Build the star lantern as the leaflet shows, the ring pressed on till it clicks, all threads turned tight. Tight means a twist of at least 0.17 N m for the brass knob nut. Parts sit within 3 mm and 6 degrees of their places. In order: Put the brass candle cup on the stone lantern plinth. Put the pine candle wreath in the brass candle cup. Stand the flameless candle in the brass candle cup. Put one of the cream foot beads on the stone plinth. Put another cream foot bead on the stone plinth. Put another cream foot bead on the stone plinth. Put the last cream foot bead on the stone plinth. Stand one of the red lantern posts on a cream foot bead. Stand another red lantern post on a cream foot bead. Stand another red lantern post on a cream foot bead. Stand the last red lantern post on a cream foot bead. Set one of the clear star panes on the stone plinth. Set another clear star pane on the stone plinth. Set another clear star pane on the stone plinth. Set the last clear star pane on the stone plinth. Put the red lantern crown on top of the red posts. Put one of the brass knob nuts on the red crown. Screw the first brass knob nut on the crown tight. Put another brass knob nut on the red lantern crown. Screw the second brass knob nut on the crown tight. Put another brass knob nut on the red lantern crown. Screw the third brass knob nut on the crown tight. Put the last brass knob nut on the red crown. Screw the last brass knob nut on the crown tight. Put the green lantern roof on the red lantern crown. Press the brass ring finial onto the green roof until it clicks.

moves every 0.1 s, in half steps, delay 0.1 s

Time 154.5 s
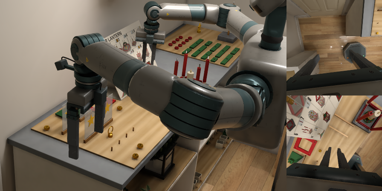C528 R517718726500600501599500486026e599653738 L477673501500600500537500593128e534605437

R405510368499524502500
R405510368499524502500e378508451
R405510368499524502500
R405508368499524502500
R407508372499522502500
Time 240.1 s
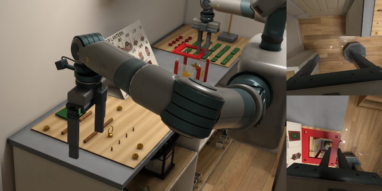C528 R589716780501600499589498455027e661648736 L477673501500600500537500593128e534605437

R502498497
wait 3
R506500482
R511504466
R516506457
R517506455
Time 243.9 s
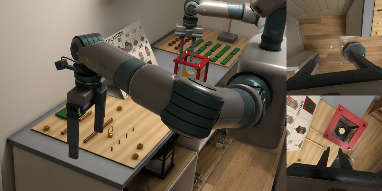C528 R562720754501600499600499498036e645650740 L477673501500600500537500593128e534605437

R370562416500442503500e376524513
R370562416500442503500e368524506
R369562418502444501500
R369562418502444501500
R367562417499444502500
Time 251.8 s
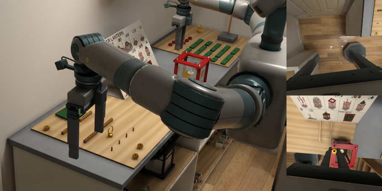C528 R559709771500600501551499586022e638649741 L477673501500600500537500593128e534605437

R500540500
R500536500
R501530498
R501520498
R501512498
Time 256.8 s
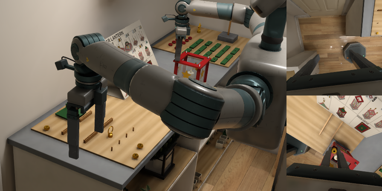C528 R558722772500600500502500600022e638651741 L477673501500600500537500593128e534605437

R501498498500500500510
hold
hold
hold
R501498498500476500500
R501498498500430500500e493494502
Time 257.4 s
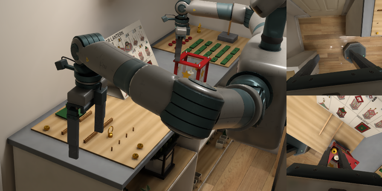C528 R558722772500600500500500600032e638651741 L477673501500600500537500593128e534605437

R501498498500388500500
R501496498500364500500
R501498498500356500500
R501498498500354500500
R503498500500354500500
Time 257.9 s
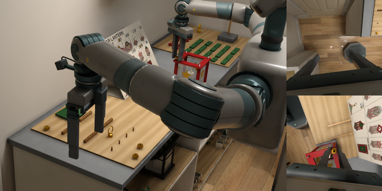C528 R558722771501600500416501554032e637651741 L477673501500600500537500593128e534605437

R503498500500354500500
R501496498500354500500
R501498498502354501500e499496502
R501498498502354501500
R501498498500354500500
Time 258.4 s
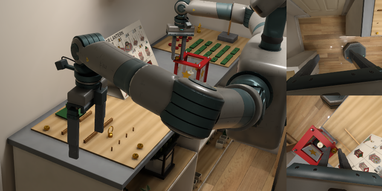C528 R558722772500600501407501464032e638651741 L477673501500600500537500593128e534605437

R501498498500354500500
R501498498500352500500
R503498500500352500500
R501496498500352500500
R501496498500354500500e496496502
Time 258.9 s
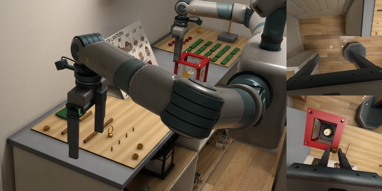C528 R558722772500600501485501401032e638651741 L477673501500600500537500593128e534605437

R502498497500354500500
R501498498500354500500
R501498498500354500500
R501498498500354500500
R501498498500354500500
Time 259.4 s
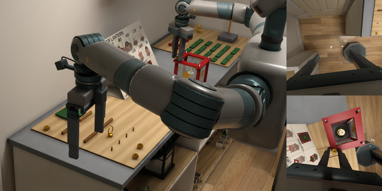C528 R558722772499600500578501437032e638651741 L477673501500600500537500593128e534605437

R501498498500354500500
R501498498500352500500e496496502
R502498497500378500500
R501498498500422500500
R503498500500466500486
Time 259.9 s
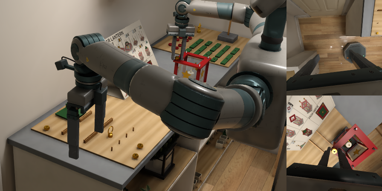C528 R558722771499600500597501524032e638650741 L477673501500600500537500593128e534605437

hold
hold
hold
hold
hold
R501498498500524500493
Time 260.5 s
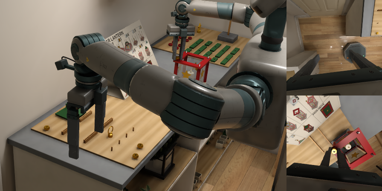C528 R558722772499600499596501528024e638650741 L477673501500600500537500593128e534605437

R501498498500568500504
R501498498500610500500
R501498498500636500500
R500498497500644500500
R500498497500646500500
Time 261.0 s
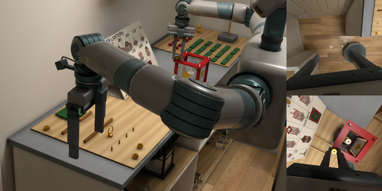C528 R558722772499600500595501469024e638651741 L477673501500600500537500593128e534605437

R500496497500646500500
R500496497500646500500e493496502
R500496497500648500500
R500496497500648500500
R498496499499648502500
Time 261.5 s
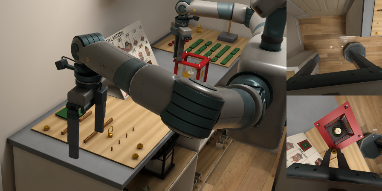C528 R559722772500600501521501402024e638651741 L477673501500600500537500593128e534605437

R498496499499646502500
R500496500499646502500
R500496500500646500500
R500496500500648500500e493496502
R500496500502648501500
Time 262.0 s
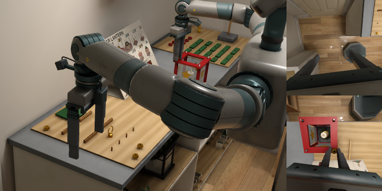C528 R558722771501600500426500433024e637651741 L477673501500600500537500593128e534605437

R500496500502648501500
R500496500503646500500
R500496500500646500500
R500496500500646500500
R500496500500648500500
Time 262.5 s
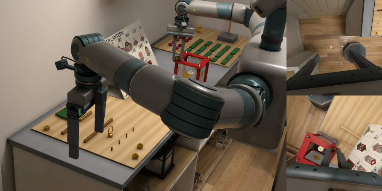C528 R558722771500600500405500531024e638651741 L477673501500600500537500593128e534605437

R500496500500648500500e493496502
R501496498500648500500
R501496498500646500500
R501496498500622500500
R501496498500576500500
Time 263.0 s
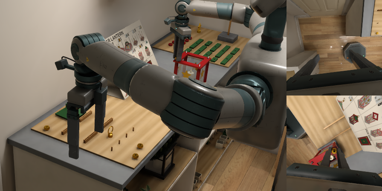C528 R558722771500600500479500598024e638651741 L477673501500600500537500593128e534605437

hold
R501496498500510500500
hold
hold
R501496498500500500510
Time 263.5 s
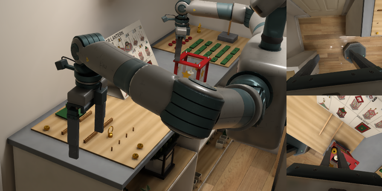C528 R558722772500600500502500600024e638651741 L477673501500600500537500593128e534605437

R501496498500500500508
hold
hold
R503498500500492500500
R503498500500454500500
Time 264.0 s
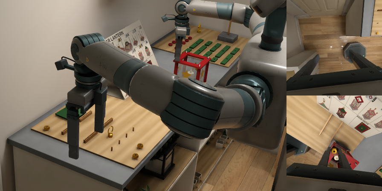C528 R558722772500600500501500600032e638651741 L477673501500600500537500593128e534605437

R504498498500410500500
R502498497500374500500
R501498498500358500500
R501498498500354500500e493496502
R501498498500354500500
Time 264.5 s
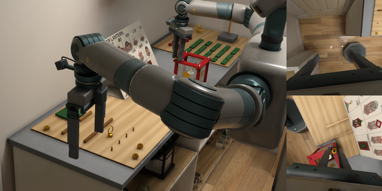C528 R558722772501600499422501563032e637651741 L477673501500600500537500593128e534605437

R501498498502354501500
R501498498502354501500
R503498500502354501500
R503498500500354500500
R503498500500354500500
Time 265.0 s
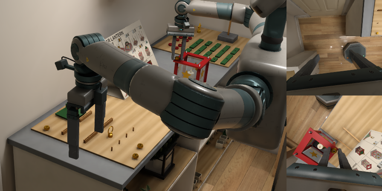C528 R558722772500600500403500474032e638651741 L477673501500600500537500593128e534605437

R501498498500352500500e496496502
R500496497500352500500
R501496498500352500500
R501498498500354500500
R501498498500354500500
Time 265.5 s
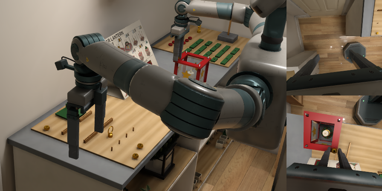C528 R558722772500600500475500403032e638651741 L477673501500600500537500593128e534605437

R501498498500354500500
R502498497500354500500
R502498497500354500500
R501498498500354500500e499494502
R501498498500354500500
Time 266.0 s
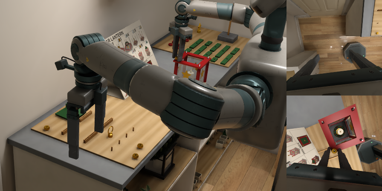C528 R558722771500600500571500429032e638651741 L477673501500600500537500593128e534605437

R501498498500354500500
R501498498500352500500
R503498500500360500500
R503498500500400500500
R501496498500446500486
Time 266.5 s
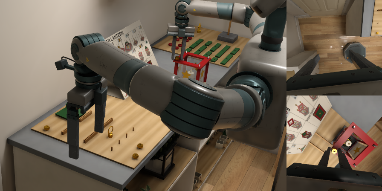C528 R558722772500600500598500520032e638651741 L477673501500600500537500593128e534605437

R501498498500480500500
hold
hold
R501498498500508500494
R501498498500546500500
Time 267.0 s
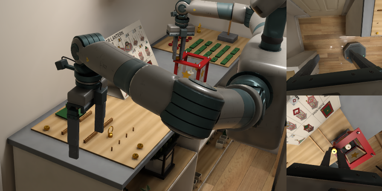C528 R558722772500600500596500528023e638651741 L477673501500600500537500593128e534605437

R501498498500592500500
R501498498500626500500
R501498498500642500500
R501498498500646500500e496496502
R501498498500646500500
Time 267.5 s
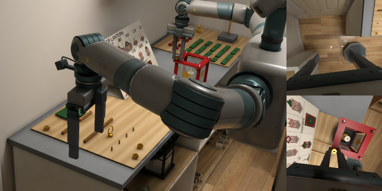C528 R558722772500600500581500441023e638651741 L477673501500600500537500593128e534605437

R501498498500646500500
R501498498500646500500
R501496498500648500500
R501496498502648501500
R500496500502646501500
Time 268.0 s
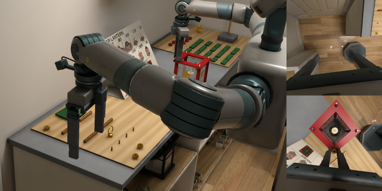C528 R558722772500600500490500401023e638651741 L477673501500600500537500593128e534605437

R501496498502646501500e496496502
R501496498500646500500
R501496498500648500500
R501496498500648500500
R501496498500646500500
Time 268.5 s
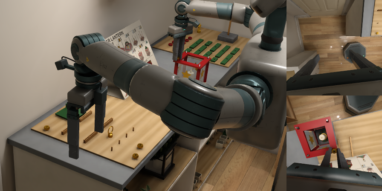C528 R558722772501600500413501450022e637651741 L477673501500600500537500593128e534605437

R501496498500646500500
R501496498500646500500
R501496498500648500500e493498502
R501496498500648500500
R501496498500646500500
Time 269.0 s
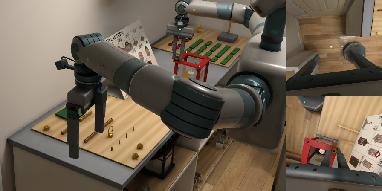C528 R558722772500600499413501550022e638651741 L477673501500600500537500593128e534605437

R501496498500646500500
R501496498501646498500
R501496498500640500500
R501496498500600500500e496494502
R501496498500556500500
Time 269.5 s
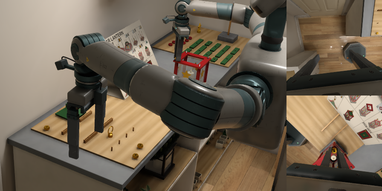C528 R558722772500600499494501600022e638651741 L477673501500600500537500593128e534605437

hold
hold
hold
hold
R501496498500500500510
hold
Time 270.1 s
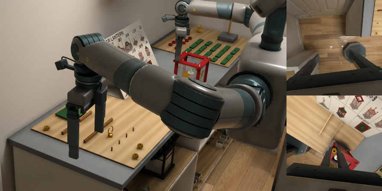C528 R558722772500600499503501600032e638650741 L477673501500600500537500593128e534605437

hold
R501498498
R501498498500474500500
R501498498500430500500
R501498498500388500500
R501498498502364501500
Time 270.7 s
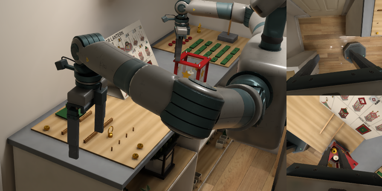C528 R558722772501600499482501598032e637650741 L477673501500600500537500593128e534605437

R501498498502356501500
R504498498500354500500
R503498500500354500500
R501498498500354500500
R501498498500354500500e496496502
